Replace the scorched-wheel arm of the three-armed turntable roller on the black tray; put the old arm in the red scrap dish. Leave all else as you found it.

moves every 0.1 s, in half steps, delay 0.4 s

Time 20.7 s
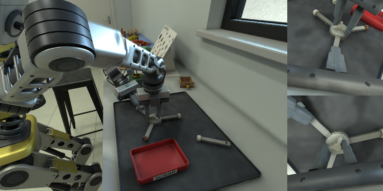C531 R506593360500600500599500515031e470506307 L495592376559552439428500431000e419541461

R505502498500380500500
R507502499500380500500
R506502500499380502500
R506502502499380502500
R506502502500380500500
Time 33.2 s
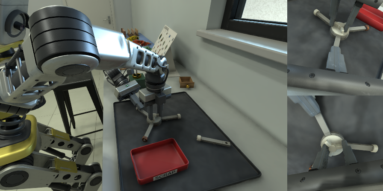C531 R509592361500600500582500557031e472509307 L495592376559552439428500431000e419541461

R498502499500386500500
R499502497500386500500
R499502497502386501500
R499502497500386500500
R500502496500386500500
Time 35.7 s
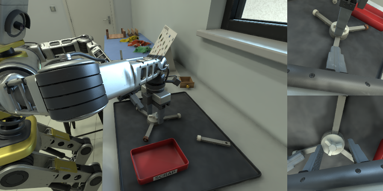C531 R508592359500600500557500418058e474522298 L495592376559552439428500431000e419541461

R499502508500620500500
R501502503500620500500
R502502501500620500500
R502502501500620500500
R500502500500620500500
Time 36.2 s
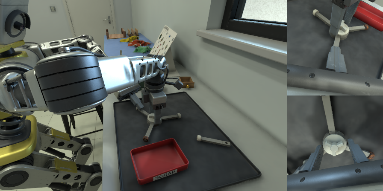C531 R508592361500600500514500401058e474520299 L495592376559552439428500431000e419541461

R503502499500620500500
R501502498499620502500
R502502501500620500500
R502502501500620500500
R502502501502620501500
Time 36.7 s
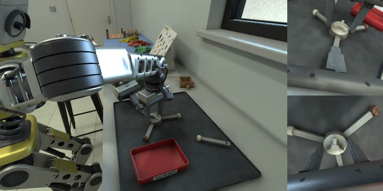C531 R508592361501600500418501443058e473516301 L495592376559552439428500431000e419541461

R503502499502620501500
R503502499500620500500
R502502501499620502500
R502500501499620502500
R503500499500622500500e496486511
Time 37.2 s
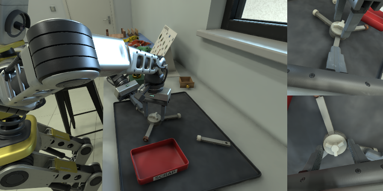C531 R508592361500600500413500549058e472511304 L495592376559552439428500431000e419541461

R502502501500622500500e501500498
R502502501500620500500
R503502499500620500500e501502498
R502502501500620500500e500506496
R500504500502618501500e499502497
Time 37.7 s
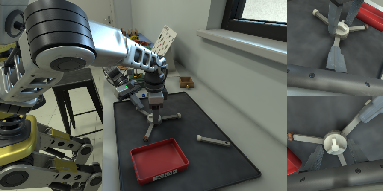C531 R508592361500600500506500600058e470506308 L495592376559552439428500431000e419541461

R496502500500614500500e497498497
R492500499500602500460e498498495
R496502499500564500460
R500502500500524500460
R502502501500504500490
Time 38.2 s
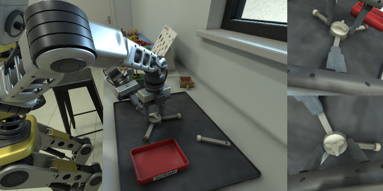C531 R508592361500600500592500540058e470506307 L495592376559552439428500431000e419541461

R502502501500500500490
R502502501500498500490
hold
hold
hold
hold
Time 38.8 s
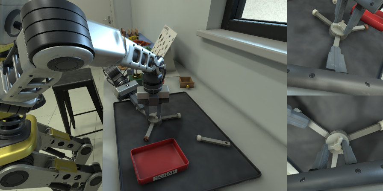C531 R506592360500600500600500502031e470506307 L495592376559552439428500431000e419541461

R503502499500452500500
R503502497500404500500
R503502497499384502500
R503502497499382502500
R503502497502382501500
R505502498502382501500
R504502500499382502500
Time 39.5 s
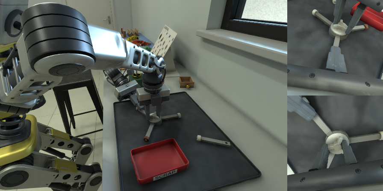C531 R507592360501600500593499536031e470508305 L495592376559552439428500431000e419541461

R504502500499382502500
R504502501500382500500
R504502501500382500500
R503502503499382502500
R503504503499382502500
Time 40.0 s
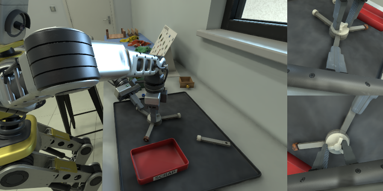C531 R508592359500600500511500599031e472514301 L495592376559552439428500431000e419541461

R502502505500382500500
R502502505500382500500
R502502505500382500500e505518498
R500502504500384500500
R501502503500382500500
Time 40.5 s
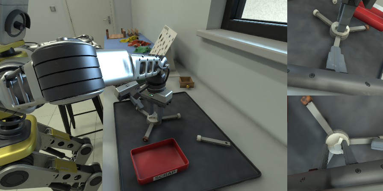C531 R509592360500600500417500556031e473517300 L495592376559552439428500431000e419541461

R501502503500382500500e501496503
R499502502500382500500
R499502502500382500500
R500502500500382500500
R500502500500388500500e497494501
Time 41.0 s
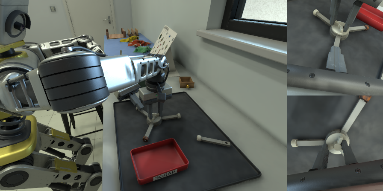C531 R509591361500600500412500453031e474521300 L495592376559552439428500431000e419541461

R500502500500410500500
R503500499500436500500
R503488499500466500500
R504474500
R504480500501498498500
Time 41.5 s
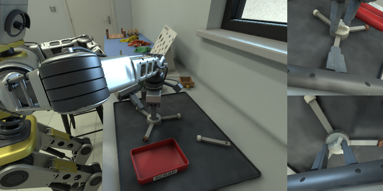C531 R507591362500600500499500400031e474520300 L495592376559552439428500431000e419541461

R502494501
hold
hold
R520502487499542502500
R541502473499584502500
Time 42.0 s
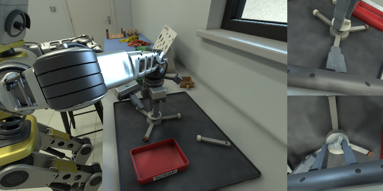C531 R507588362500600500529500404032e474519300 L495592376559552439428500431000e419541461

R550502466500602500500
R550502468501602498500
R548502468500602500500
R548502468500602500500
R545504469500602500500
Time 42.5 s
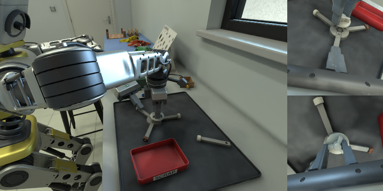C531 R511588359500600500500500400031e473519300 L495592376559552439428500431000e419541461

R538510475500602500500
R526528483500602500500
R516542492500596500500
R509540495500560500500
R503530497500522500500
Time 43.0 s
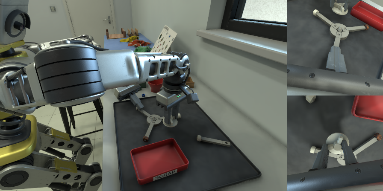C531 R524588350500600500418500442031e474518301 L495592376559552439428500431000e419541461

R500518500
R502510501500500500527
hold
hold
R500504500
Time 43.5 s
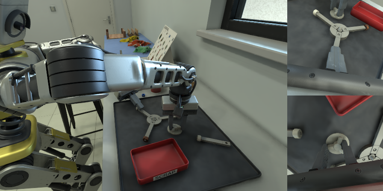C531 R527596348500600500400500504031e475519303 L495592376559552439428500431000e419541461

hold
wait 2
R500476500 L497506501
R496454500502506501497 L501490498e504460484
R490458503506540500500 L517482474
R484478502511578500497 L535482451
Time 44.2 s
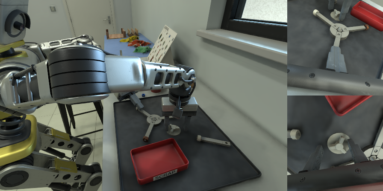C531 R527597348500600500400500504058e475519303 L495592376559552439428500431000e419541461

R481494503513598499500 L540498443
R479500504516602502497 L538508449
R476500505517602505500 L524520469e513522462
R477500504519604507497 L511532489
R475500503519604512500 L503536499e504532495
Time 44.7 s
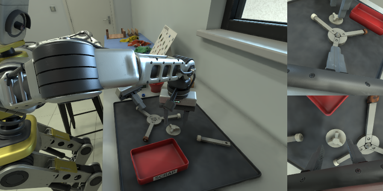C531 R525589348501600504405500532052e472516299 L499590371558554440428500430000e421535454

R477502504520602515497 L499548502e502540501
R479504504521600517500 L498550506e502534501
R479504504522600520497
R479504504523600522500
R481502503523600524497
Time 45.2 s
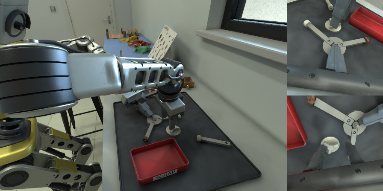C531 R519588349506598517471486595047e466516291 L505592363559552439428500431000e425540446

R480502503523600529500
R480502503525598529497
R480500503526596532500e472486484
R481500503527596535500e471476491
R481502505528596537500e472472495
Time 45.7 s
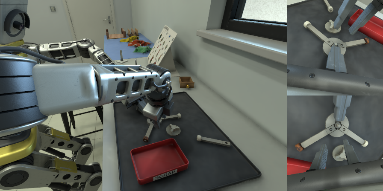C531 R512588350511595529560470574038e460516283 L505592363560550437428500431000e425543447

R481502503526588536500e475470498
R491502501518554525500e485480500
R500502500507520509497e494492500
hold
hold
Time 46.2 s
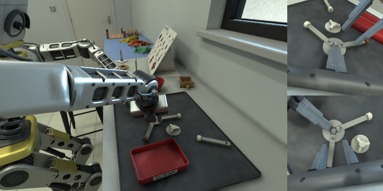C531 R506588351515590541599488491035e453512280 L505592363560549437428500431000e425543447

hold
hold
hold
hold
R506504500
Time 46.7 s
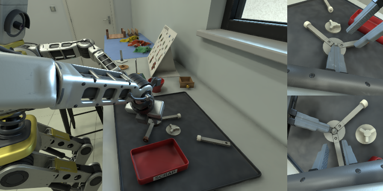C531 R504588351516588544594500466032e451509280 L505592363560549437428500431000e425543447

hold
R504506500
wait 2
R503520497
R504536495499498502500
R505540498
R506534500
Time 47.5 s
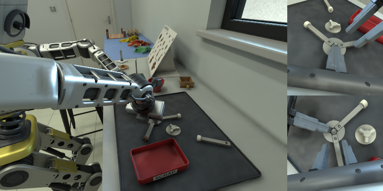C531 R504588351516588544594500466032e451509280 L505592363560549437428500431000e425543447

R504522500
hold
hold
R503504499500500500468
hold
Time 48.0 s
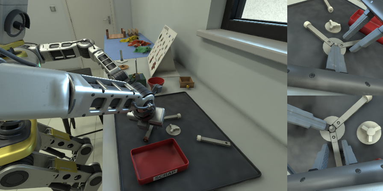C531 R504595351515588544594500467032e454512280 L505592363560549437428500431000e425543447

hold
hold
hold
hold
R504496500484500507500
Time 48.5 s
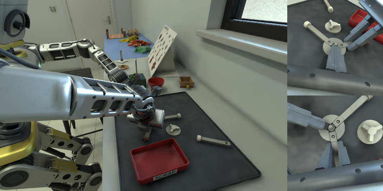C531 R504596351516588544594500467013e454512280 L505592363560549437428500431000e425543447

R505490498470500511500
R504488500465500512500
R504486500470500511500
R504490500482500508500
R504494500
hold
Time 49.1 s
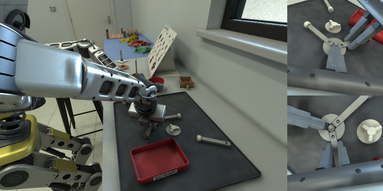C531 R504595351511595530594500467013e457507286 L505592363560549437428500431000e425543447

hold
R503498497517500494500
R503502497533500488500
R503504497548500483500e456560407
R504502500545500484500
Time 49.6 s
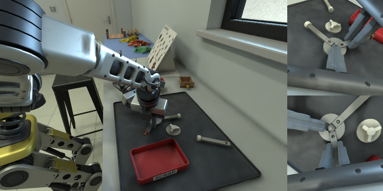C531 R504594351506598519594500467013e460502295 L505592363560550438428500431000e425543447

R504496500510500496500
R504486500473500508500
R504484500457500515500
R506486502462500513500
R504490501480500507500
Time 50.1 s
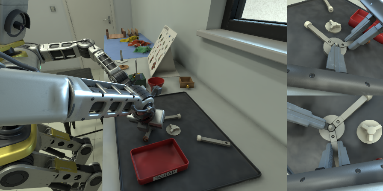C531 R504595351516587546594500467013e453513279 L505592363560550438428500431000e425543447

hold
hold
R503498497517500494500
R503502497532500489500
R503504497545500484500
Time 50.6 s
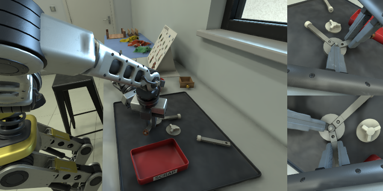C531 R504593351507598518594500467013e460502295 L505592363560549437428500431000e425543447

R504502500545500484500
R504496500512500496500
R504488500475500509500
R504486500458500513500
R504488501464500514500
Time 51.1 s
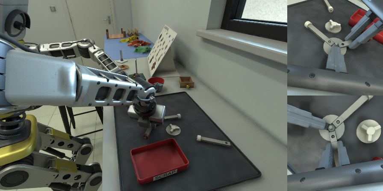C531 R504594351515590541594500467013e455509283 L505592363560549437428500431000e425543447

R504492501480500507500
hold
hold
R503498497519500495500
R503500497535500488500
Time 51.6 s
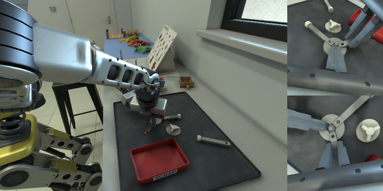C531 R504592351507598520594500467013e459504291 L505592363560550437428500431000e425543447

R503500497543500485500
R504498500540500486500
R504490501527498492500
R504480501
R504472501
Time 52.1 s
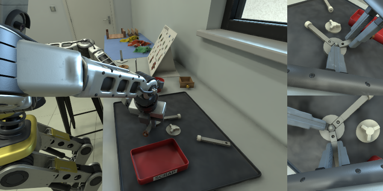C531 R504593351512593534594500467013e457508286 L505592363560550437428500431000e425543447

R503472499503500499500
R503488499
hold
hold
hold
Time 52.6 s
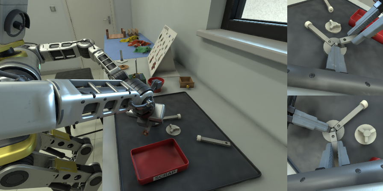C531 R504588351517586548595500467013e450516275 L505592363560550438428500431000e425543447

R502500484486472497500 L497522503
R503494467474442494500 L496498505
R501490460472428495500e519518506 L483482521
R499490461473428498500e523510512 L469470539
R497492460477426499500e526504517 L454474555
R498498458481424503500e527500519 L451488558
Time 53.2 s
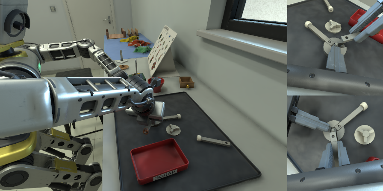C531 R504587349514588546597497475013e450516275 L505592363560551438428500431000e425543447

R498500458484424507500e527494524 L467496538
R498502456488424508500 L488500514
R498502456491424511500
R498502456494424515500
R499500459499424519500
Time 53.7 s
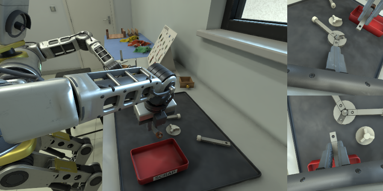C531 R504585338491596527591497542013e455519278 L497587374559554440428500430000e420535458

R500500457502426522500
R498500456505426526500
R498500458508428527500
R499502461513430531500
R500508463515436532500
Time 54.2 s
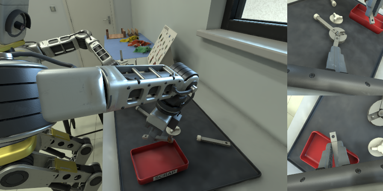C531 R504585327467594505541510591013e463518285 L495587375558555440428500430000e418534460

R499530476509460521500
R501550487503484508500
R500548494
R501532498
R500516500
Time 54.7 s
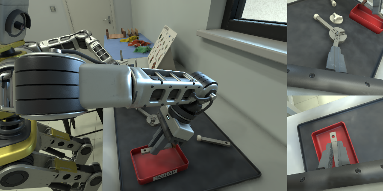C531 R503585316446583485476502597013e471519294 L495587375558555440428500430000e418534460

R500508500501500498519
hold
hold
hold
hold
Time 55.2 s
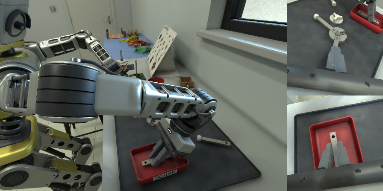C531 R504595314444581482469500595013e473523296 L495587375558555440428500430000e418534460

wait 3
R497498501
hold
R497498501
hold
R500500500
hold
R502480501
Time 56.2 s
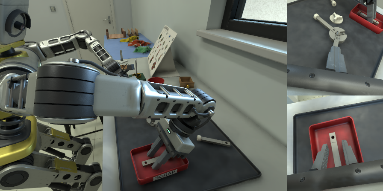C531 R503595314445582483469500595032e473523295 L495587375558555440428500430000e418534460

R504450501
R517450505510482496500
R535472510524458488500
R549492513532440485500
R556502516533432483500
R558506517529428482500
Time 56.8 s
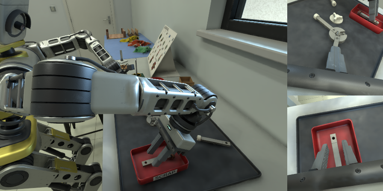C531 R503590314445582483469500595032e472521295 L495587375558555440428500430000e419534460

R558504517525426480500
R558502517521424480500
R560502518518424482500
R560502518512424481500
R559502515507422481500
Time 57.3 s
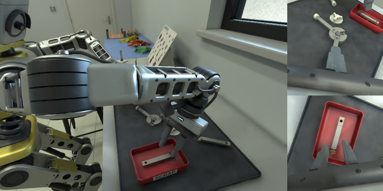C531 R516587318467593482425485564032e472520296 L495587375558555440428500430000e418534460

R558500517504422480500
R560500518499422480500
R560500518493422480500
R560498516489422480500
R558496517484424481500
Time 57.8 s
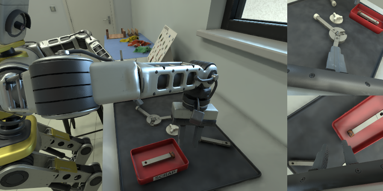C531 R532587323496598482400496497032e472521296 L495587375558555440428500430000e419534460

R558496517480426479500
R558498517476426479500
R558498517471428480500
R540498512478450485500
R517498505490480492500
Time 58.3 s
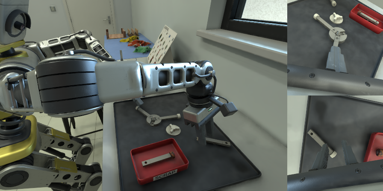C531 R548587327526595484427508432032e474521298 L495587375558555440428500430000e419534460

hold
R500500500500500500500
hold
hold
R502522501
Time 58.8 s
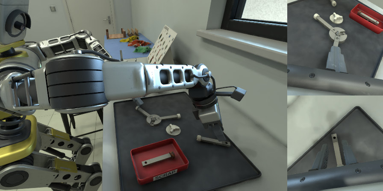C531 R559586331547587485470500405032e475521300 L495587375558555440428500430000e419534460

R506542502501502498500
R504546500
R501534498
R500520500
hold
R500500500
